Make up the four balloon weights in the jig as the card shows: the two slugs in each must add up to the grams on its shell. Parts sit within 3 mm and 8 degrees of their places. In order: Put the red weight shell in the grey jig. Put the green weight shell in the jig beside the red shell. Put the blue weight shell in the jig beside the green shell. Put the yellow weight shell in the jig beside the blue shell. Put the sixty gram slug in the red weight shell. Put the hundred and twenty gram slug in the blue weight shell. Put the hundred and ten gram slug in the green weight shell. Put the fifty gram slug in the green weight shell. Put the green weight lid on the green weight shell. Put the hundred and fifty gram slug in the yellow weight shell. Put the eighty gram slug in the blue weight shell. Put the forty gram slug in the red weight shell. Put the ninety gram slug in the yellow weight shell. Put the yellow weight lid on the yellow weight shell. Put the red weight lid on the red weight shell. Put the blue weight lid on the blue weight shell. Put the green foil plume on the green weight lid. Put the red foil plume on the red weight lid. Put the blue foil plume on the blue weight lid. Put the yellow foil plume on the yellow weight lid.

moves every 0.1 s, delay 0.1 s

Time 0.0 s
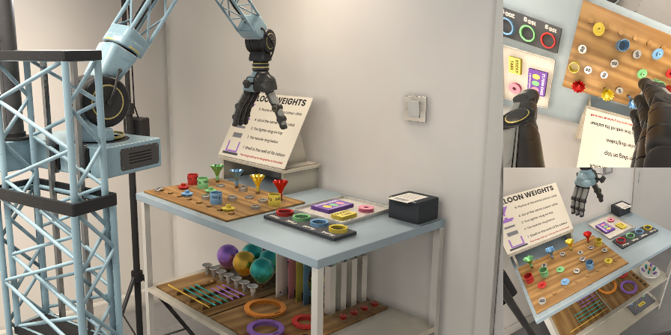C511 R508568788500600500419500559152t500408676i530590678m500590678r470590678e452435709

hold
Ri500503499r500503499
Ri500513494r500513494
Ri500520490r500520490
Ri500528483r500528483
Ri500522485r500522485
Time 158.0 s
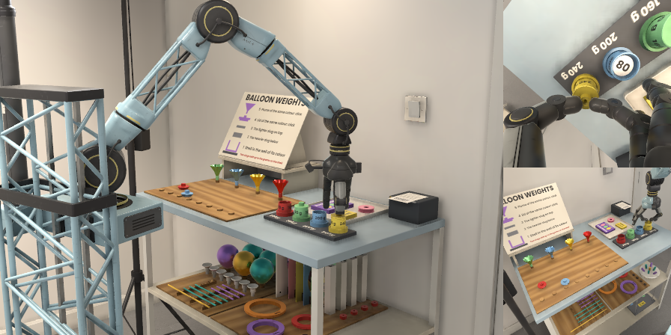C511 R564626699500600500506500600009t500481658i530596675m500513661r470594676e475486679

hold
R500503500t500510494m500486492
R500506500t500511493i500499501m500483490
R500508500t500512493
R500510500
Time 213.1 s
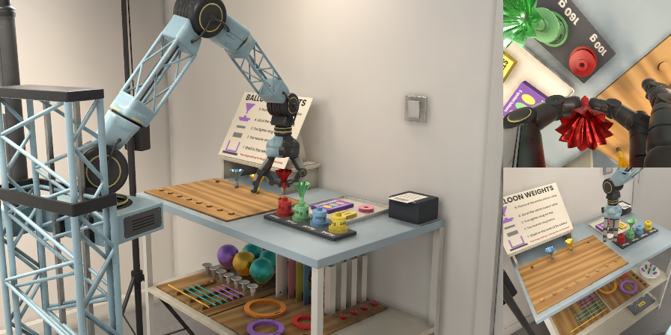C511 R526619754500600501401500516009t500480657i530595676m500512659r470597676e462478686

R501493484
R500497493
R500499498
hold
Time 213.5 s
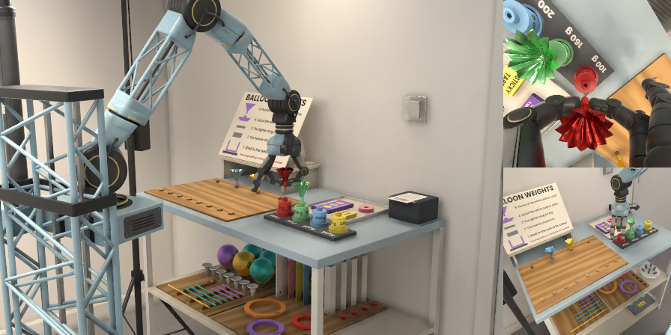C511 R526616748500600500401500516009t500480657i530595676m500512659r470595676e460476684

hold
R500505498
R499510495
R499512494
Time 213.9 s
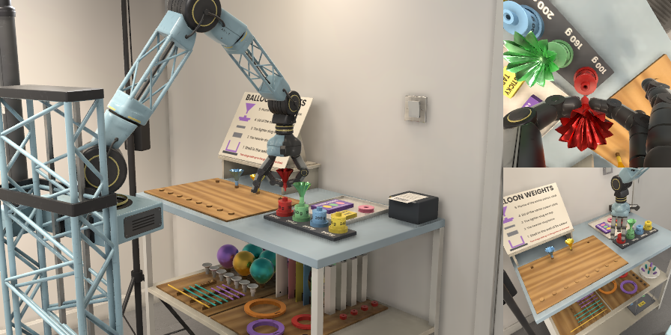C511 R526619747500600500401500516009t500480657i530595676m500512659r470595676e461477684

R499510495
R499509497
R500508498
R500506499
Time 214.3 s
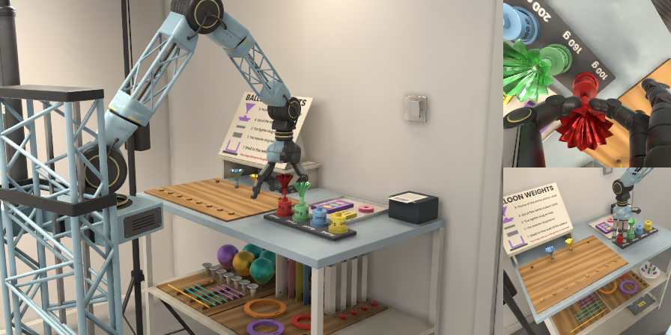C511 R526623745500600500401500516009t500480657i530595676m500512659r470595676e463478684

R500505500
hold
hold
hold
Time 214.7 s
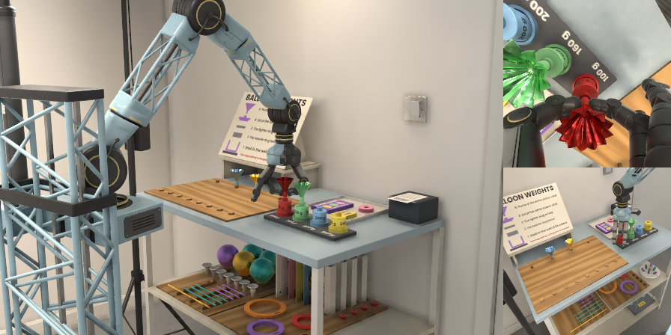C511 R526624745500600500401500516009t500480657i530595676m500512659r470595676e463479685

R500503500t500506498i500501499m500491496r500501499
R500507500t500509496i500503499m500485492r500502498
R499508500t500511495i500502499m500482490r500501499
R499509500t500511495i500501500
R500509500i500498501r500499501
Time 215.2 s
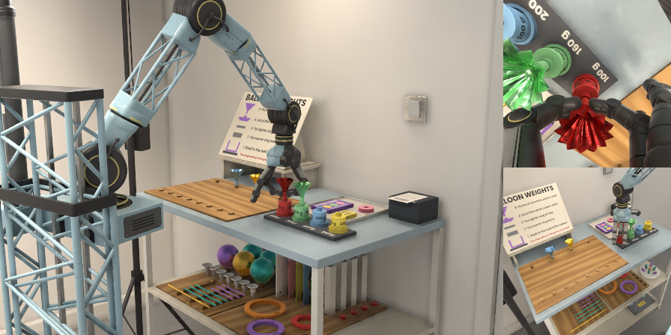C511 R526625745500600500401500516007t500481656i530597675m500511658r470596675e464479685

R500507500
R500503500
R500498500
R500495500
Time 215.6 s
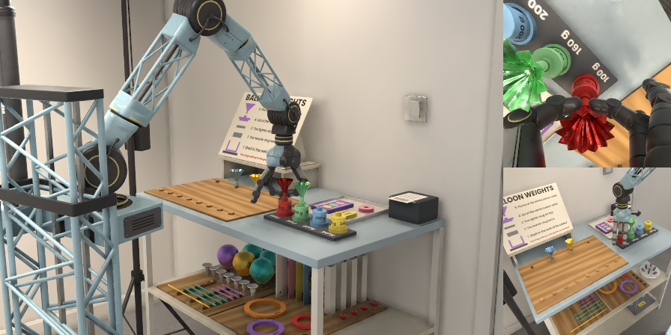C511 R526625745500600500401500516008t500481656i530595676m500511659r470596676e464479685

R500492500
R500493500
hold
hold
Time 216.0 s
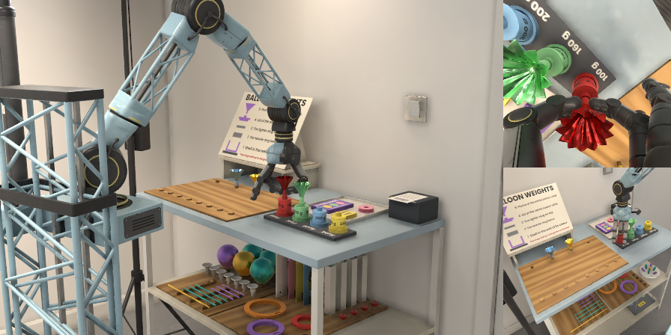C511 R526623745500600500401500516007t500481657i530595676m500511660r470596676e463478684

R500504500500500499500
R500507500
R500506500
hold
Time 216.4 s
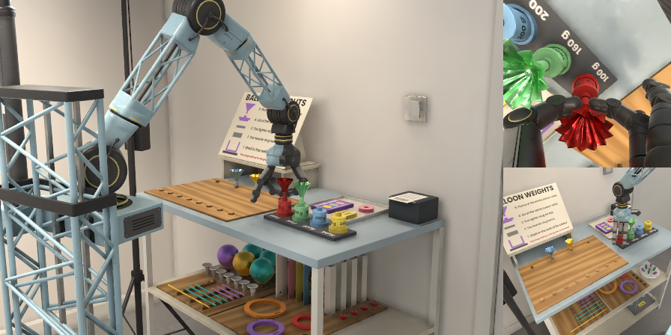C511 R526625745500600500401500516008t500481657i530595676m500511659r470595676e463479685

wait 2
Rt500506497m500490495
Rt500500501m500499500
Rt500499500m500501500
hold
Rt500499500
Rt500499500m500501500
Rt500495500i500502499m500505500r500502499
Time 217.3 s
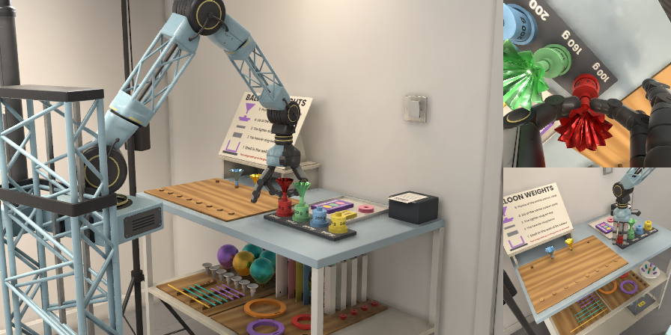C511 R526625745501600500401501516012t500478657i530595676m500513660r470595676e463479685

Rt500491500i500515492m500513500r500515492
Rt500486500i500517491m500514500r500519489
Rt500488502i500516490m500513501r500518489
Rt500490504i500515489m500511500r500514490
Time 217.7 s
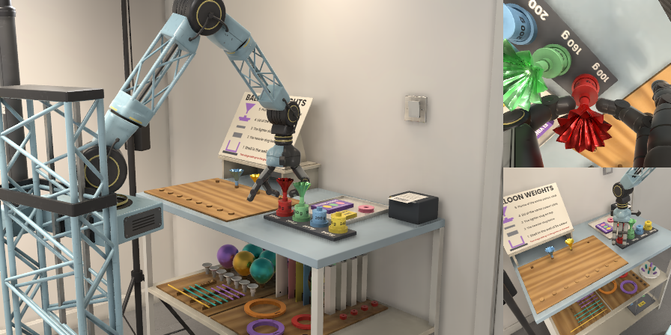C511 R526625745501600500401501516037t500467658i530611668m500527660r470613667e463479685

Rt500490509i500512490m500511505r500511491
Rt500491512i500509493m500511510
Rt500492511i500505496m500508510r500504496
Rt500496506m500505507
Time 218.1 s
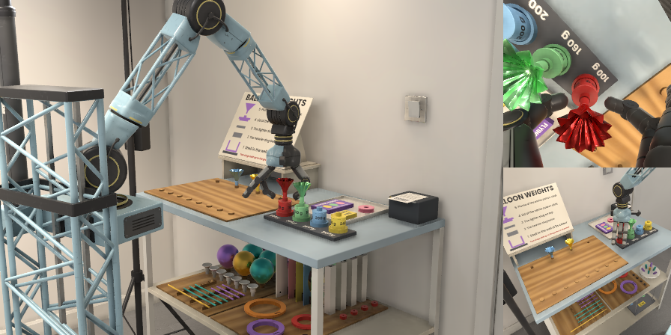C511 R526625745501600500401501516062t500456669i530624657m500540669r470623658e463479685

Rt500497502m500502502
Rt500501499r500501499
Rt500501498
Rt500502497
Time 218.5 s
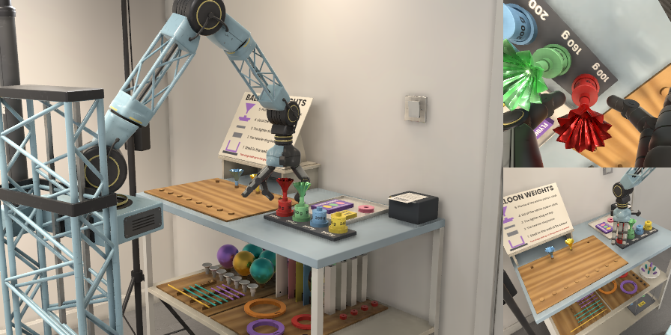C511 R526625745501600500401501516066t500454672i530625657m500542671r470624657e463479685

Rt500502497
R500497500t500502498
R500492500
R500487500
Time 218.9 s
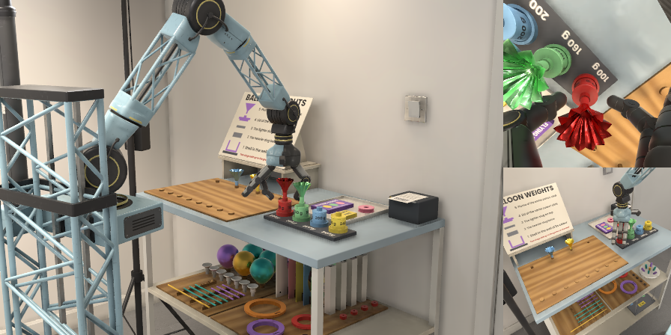C511 R526624745501600500401501516063t500456669i530625657m500542671r470624657e463478685

R500482500
R500478500
R500475500
R499475502
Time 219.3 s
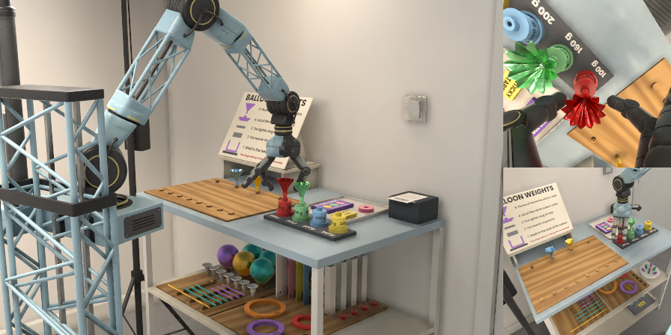C511 R526614745501600500401501516063t500456669i530625657m500542671r470624657e458475682

R497475507
R492478516499501500500
R488481526500503500500
R483485535500504500500
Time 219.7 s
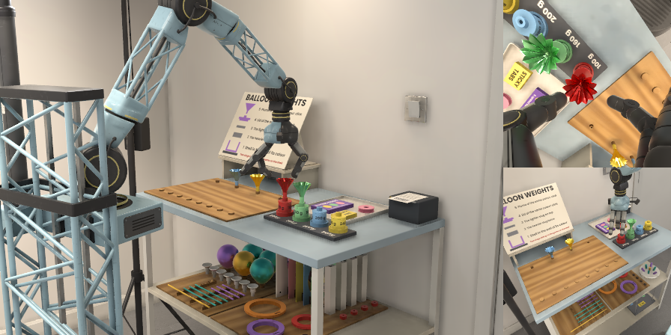C511 R522605752501600500402501518063t500456669i530625657m500542671r470624657e453472683

R479489542500504501500
R478493546500504501500
R478496547500504500500
R478499546500504500500
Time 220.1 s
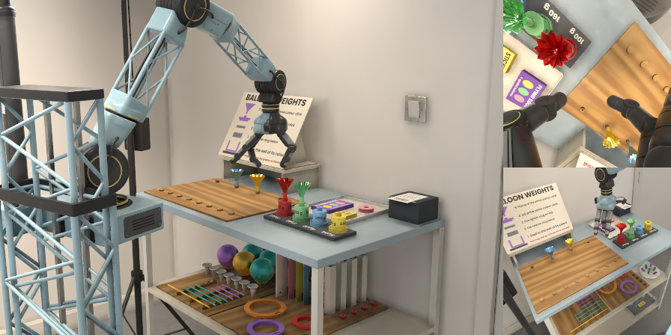C511 R513601771500600500403500524063t500456669i530625657m500542671r470624657e452474692

R477502547500504500500
R478506546500504500500
R477508546501504500500
R477510546501504500500
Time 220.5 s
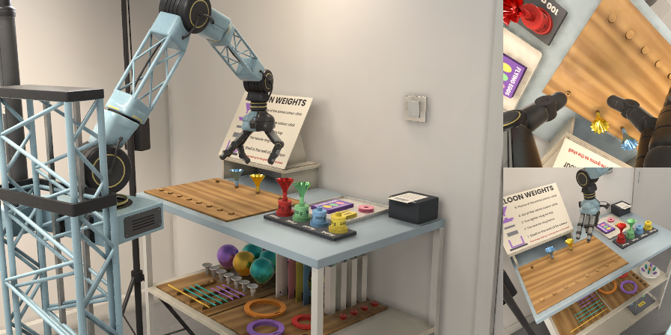C511 R504603792500600499405500530063t500456669i530625657m500542671r470624657e453478704

R478513546501504500500
R478516547501504500500
R478518546500504500500
R478519546500504500500
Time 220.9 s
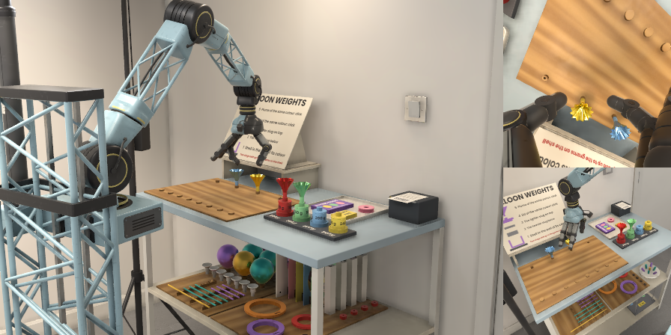C511 R494610812500600499407500536063t500456669i530625657m500542671r470625657e454486719

R477521546501504500500
R477524545501504500500
R478525544501504499500
R482526538501504499500
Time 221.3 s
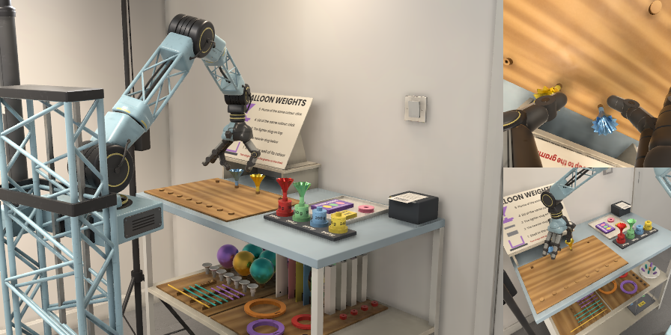C511 R485620832500600499409500543063t500456669i530625657m500542671r470625657e453498735

R486527529
R491526519501501500500
R495523510
R499515503
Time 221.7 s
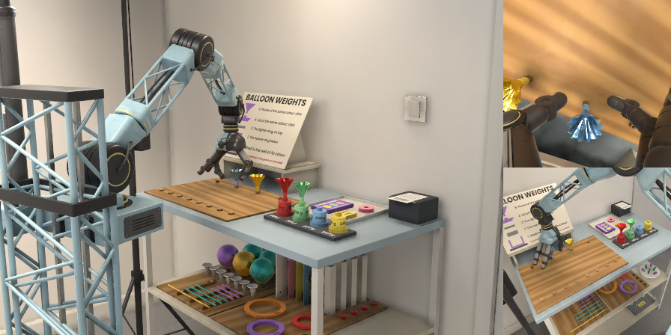C511 R480631841500600499411500545063t500456669i530625657m500542671r470625657e453506744

hold
R500501500
R500500500
hold
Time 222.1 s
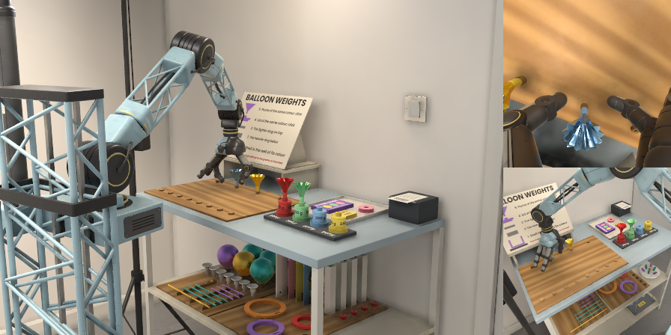C511 R480633842500600499411500545063t500456669i530625657m500542671r470625657e453507745

R501502501t500503495m500496495
R502506504t500505493m500494493
R504510508500501500500t500504493m500495492
R506511510t500503495m500496493
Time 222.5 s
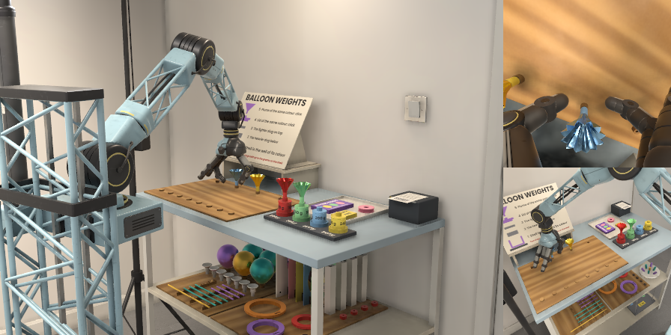C511 R481636844500600499411500546052t500461662i530625657m500536663r470625657e454510746

R507509512m500496496
R506506512501500500500t500501498
R505503511t500501498
R504501508t500502499
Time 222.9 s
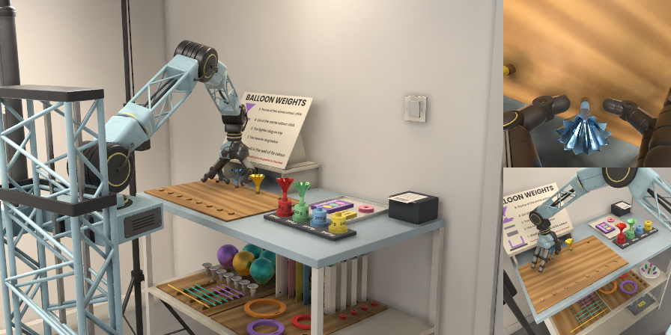C511 R484638848500600500411500546047t500463658i530625657m500533660r470625657e455515750

R502501504t500500503m500497499r500499501
Rt500502502i500497502m500494498r500496504
R501499500t500502500i500500499m500501500r500501500
Rt500502498i500501499m500502500r500501499
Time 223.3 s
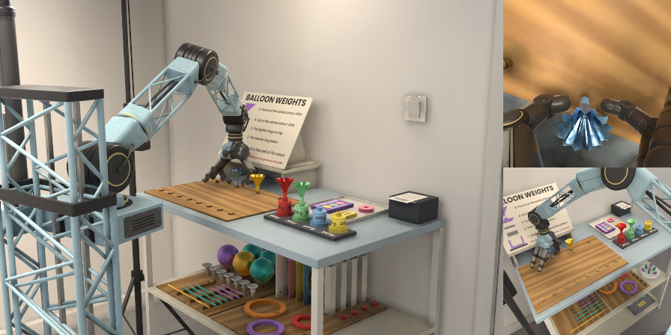C511 R484638849500600500411500546042t500464660i530622659m500529659r470623658e455516751

Rm500503501
Rt500501499m500496500
Rt500504499
Rt500506500m500495500
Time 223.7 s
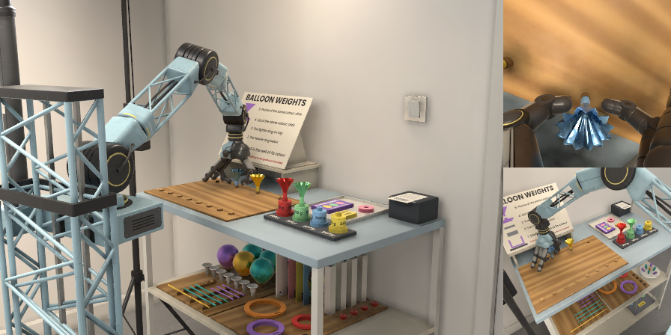C511 R484638850500600500411500546040t500466658i530625657m500529660r470620661e455516751

Rt500506500m500495500
Rm500495500
Rt500503500m500495500
Rt500503500m500495500
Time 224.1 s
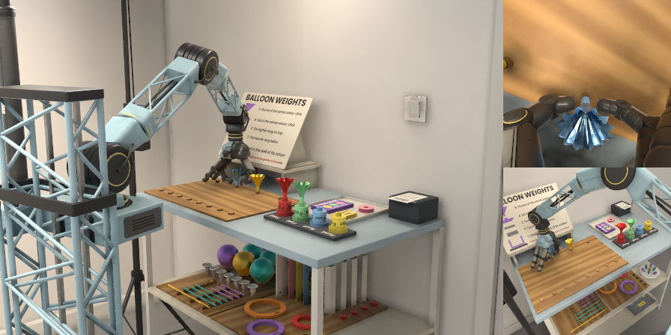C511 R484638850500600500411500546029t500472658i530625657m500523660r470620661e455516751

Rt500503500m500495500
Rt500504500m500495501
Rt500504499m500495500
Rt500504499m500495500
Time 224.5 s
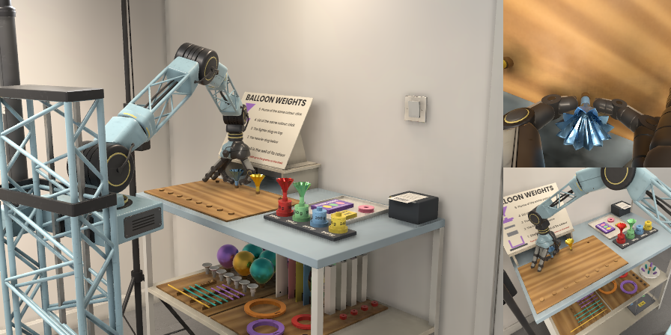C511 R484638850500600500411500546019t500475658i530625657m500518660r470620661e455516751

Rt500504500m500495500
Rt500504500m500495500
Rt500504500m500495500
Rt500500499m500499499
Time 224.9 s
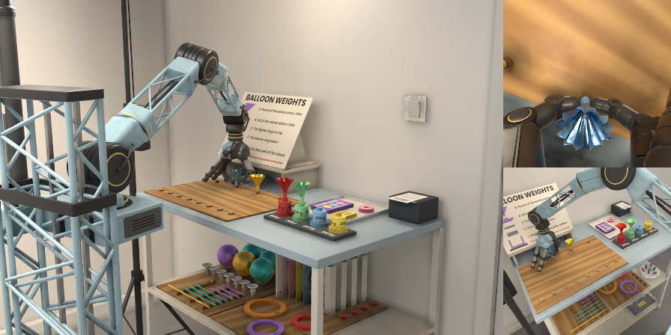C511 R484638850500600500411500546011t500479658i530625657m500513661r470620661e455516751

Rt500501498i500497502m500496497r500503497
Rt500503498i500493506m500494496r500499501
Rt500504498i500493506m500493496r500495504
R500498500t500505498i500492506m500493497r500493505
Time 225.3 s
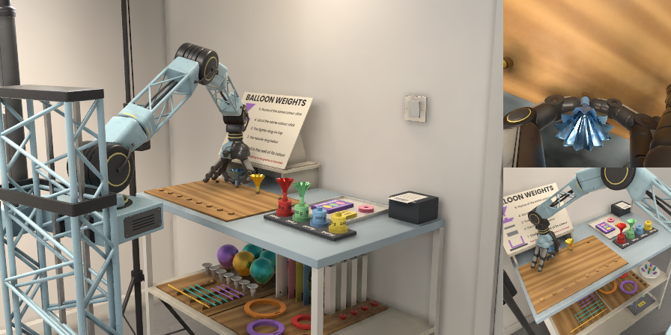C511 R484638850500600500411500546010t500479657i530619661m500512659r470618663e455516751

R500496500i500492506m500493497r500492506
R500492500i500492506r500492505
R500489500i500492505r500492505
R501485497i500492505
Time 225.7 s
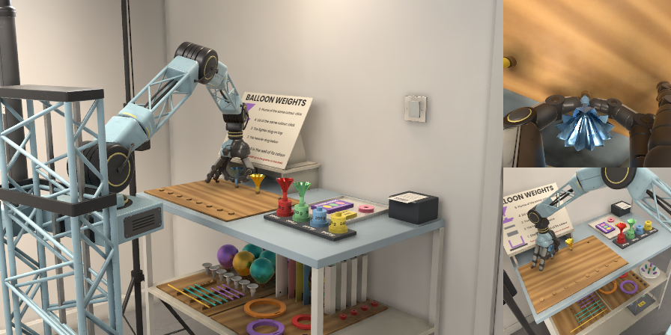C511 R484635850500600500411500546009t500480657i530610668m500512660r470607670e455515750

R503482492i500492505r500494504
R508478484500498500500i500492505r500494503
R513475475500497500500
R518475465500496500500
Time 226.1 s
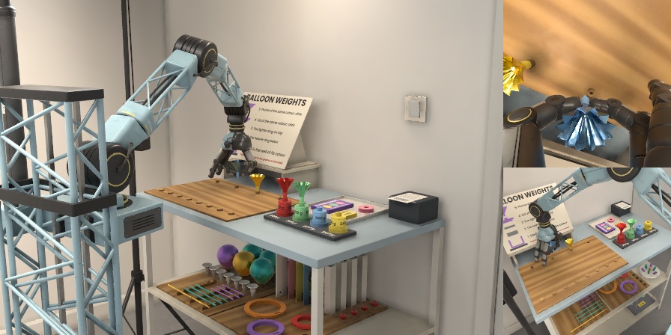C511 R489625841500600501410500543009t500480657i530600674m500512660r470600674e455507743

R521476459499495501500i500498501m500492496r500497501
R523476455499495501500r500496502
R523477455499495500500
R523477455500495500500i500499500r500497501
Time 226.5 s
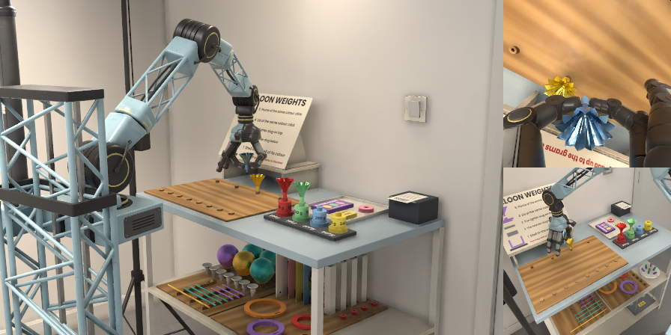C511 R498614822500600501406500535009t500480657i530599675m500512660r470596676e458495728

R523479455500495501500
R524480455499495501500
R523481455499495500500i500497501
R522482456499495500500
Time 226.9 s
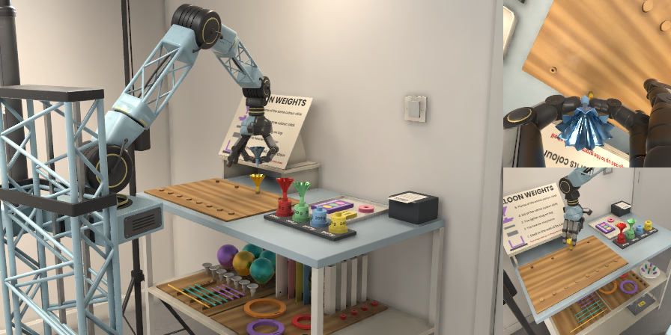C511 R507607805500600501404500529009t500480657i530597675m500512660r470595676e459486712

R523483455499495500500
R524485455499495500500
R523487455499495500500
R523489455500496501500
